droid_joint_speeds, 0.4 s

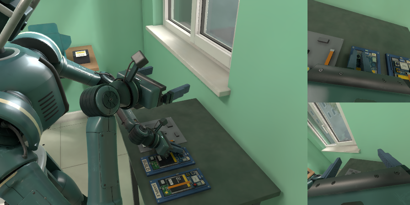R joints 40 35 -13 143 -131 74 32, 436 -111 470, 78 60 -16, 59 -80 -12, 110. L joints 49 26 -91 90 -6 -69 -82, 543 103 27, 81 8 -58, 11 -99 0, 13. Torso joints 449. Base. Camera 299 -669 757, 15 84 -53, 98 -20 -3

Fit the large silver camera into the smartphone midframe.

[0.00, 0.00, 0.00, 0.00, 0.00, 0.00, 0.00, 0.00, 0.00, 0.00, 0.00, 0.00, 0.00, 0.00, 0.00, 0.75, 0.000, 0.000, 0.000, 0.000]
